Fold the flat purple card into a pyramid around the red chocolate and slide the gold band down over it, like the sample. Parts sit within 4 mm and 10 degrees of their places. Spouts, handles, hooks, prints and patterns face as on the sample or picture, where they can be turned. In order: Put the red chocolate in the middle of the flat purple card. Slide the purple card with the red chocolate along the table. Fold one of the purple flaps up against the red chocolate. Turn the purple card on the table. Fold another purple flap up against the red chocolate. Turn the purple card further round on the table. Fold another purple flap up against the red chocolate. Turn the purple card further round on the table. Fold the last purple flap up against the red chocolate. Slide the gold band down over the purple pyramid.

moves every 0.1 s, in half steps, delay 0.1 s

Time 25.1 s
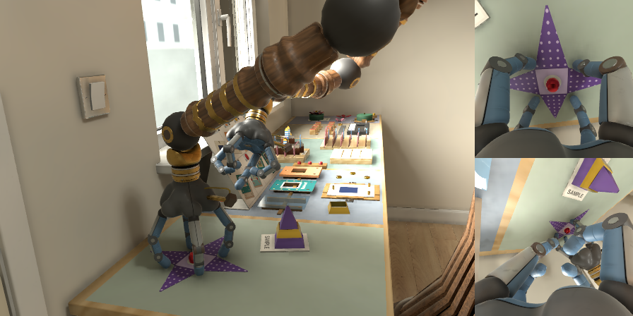C514 R495581496470579447460439432014t500500678i534500632m500534632r466500632e594520604 L469605451500600500525500403104t500562679i563503679m500438679r436504680e546488398

R493546481 L504456502t500488500i487497499m500512500r513497499
R493542483 L504460502t500488500i488499500m500512500r512498500
R493536483 L504470502t500488500i488499500m500512500r512499500
R493530483 L502484501t500488500i488500500m500512500r512500500
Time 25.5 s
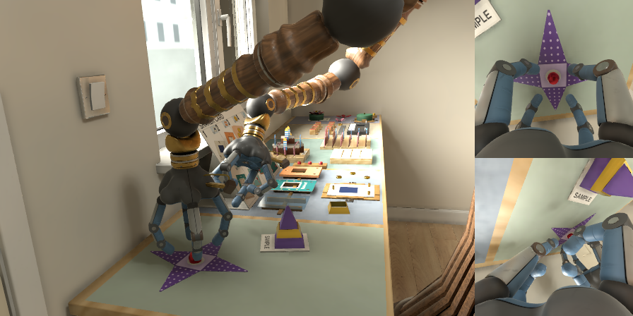C514 R493591492470579447460439432014t500500678i534500632m500534632r466500632e592520599 L469597451500600500525500403079t500549679i550500679m500450679r449500679e546484395

R493526486502502501500 L500494500503500499500t500488500i488500500m500512500r512500500
R493524486 L501504498510500494500t500488500i488500500m500512500r512500500
R493524486503500499500 L500510496519500489500t500495500i494500500m500506500r511500500
R492524485 L499516493527500484500t500496500i495500500m500505500r506500500e499522520
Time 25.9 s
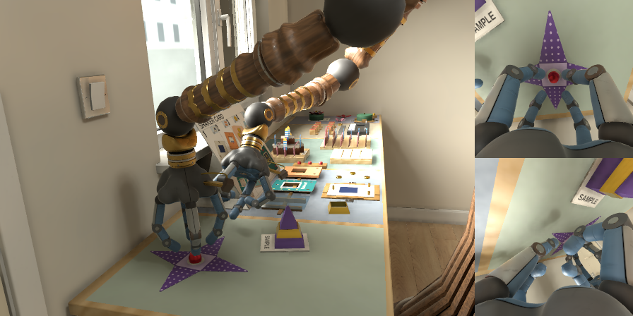C514 R491597488470580448460439431014t500500678i534500632m500534632r466500632e590520593 L469597451503600505525504403049t500533679i535500679m500464679r463500679e547484394

R493522486503500499500 L497518492530500483500i498500499m500502499r501500499
R495520487 L496520494530500483500t500495499i494500498m500506498r504500498
R496514489 L498520495527500484500t500499500i498500500m500502500r502500500
R498508495 L502514496519500489500t500498499i498500499m500502499r503500499
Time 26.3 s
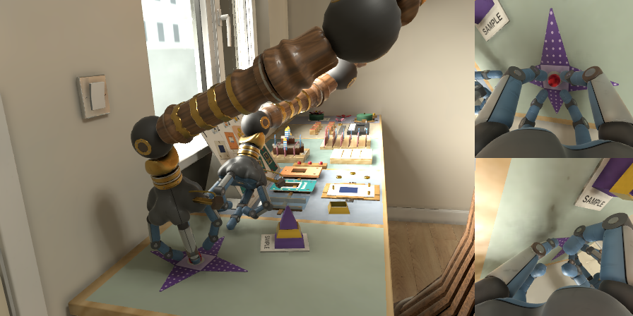C514 R489603485471581449459441430014t500500678i534500632m500534632r466500632e586518588 L468602450516595527527522406041t500530678i531500678m500469678r469500678e547490399

L503510499509500495500t500496498i494500498m500505498r506500498
L504508502t500501501i500500501m500500501r500500501
R504498502 L504504502t500504502
Lt500506503
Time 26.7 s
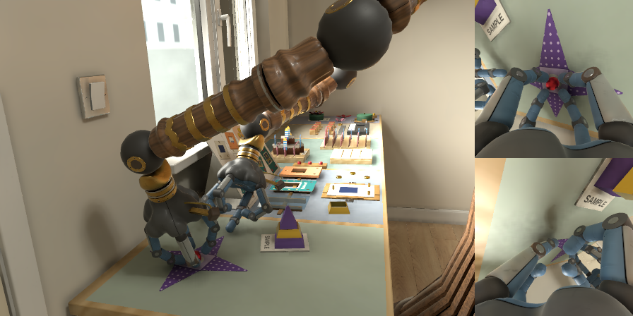C514 R488603484470581449459441430014t500500678i534500632m500534632r466500632e585518586 L468604449520592533528527408035t500526677i528500678m500471678r472500677e546493404

L502504501500500500500t500507503r496500502
Lt500508503i501500500
Lt500509504r495500502
R499500502 L504504502t500509504r494500502
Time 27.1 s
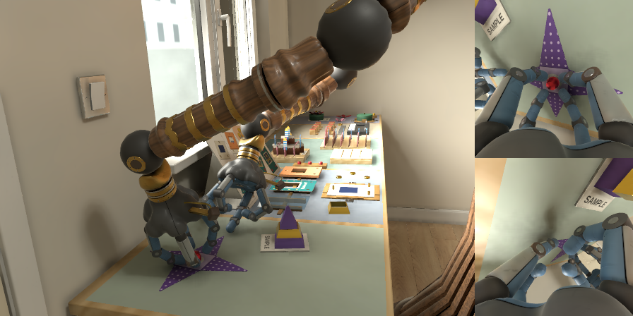C514 R488604484470581449459441430014t500500678i534500632m500534632r466500632e585518586 L468603449520592534528528408037t500527677i530500679m500470679r472500678e546493404

R490506502500494500500 Lt500510504
R483512503500490500500 Lt500511504r493500502
R487510500500492500500
R495508496 Lt500512505r493500503
